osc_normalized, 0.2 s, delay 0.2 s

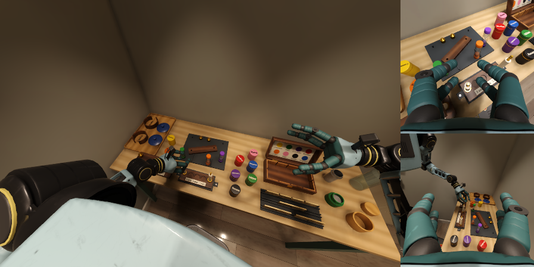R 446 -114 410, -26 96 -12, 95 28 15, 112, tips 19 -66 131, 19 66 131, -19 66 131, -19 -66 131. L 362 256 159, 73 -28 -62, -35 -94 0, 34, tips 19 25 131, 19 -25 131, -19 -25 131, -19 25 131. Base. Camera 119 35 748, 56 30 -77, 47 -88 0

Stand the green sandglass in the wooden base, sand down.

[0.003, 0.004, -0.001, 0.000, 0.000, 0.000, -1.00, 0.000, 0.000, 0.000, 0.000, 0.000, 0.000, 0.000, 0.000, 0.000, 0.000, 0.000, 0.000, 0.159, 0.121, -0.036, 0.006, 0.003, -0.118, 0.39, 0.000, 0.000, 0.000, 0.000, 0.000, 0.000, 0.000, 0.000, 0.000, 0.000, 0.000, 0.000, 0.000, 0.000, 0.000]
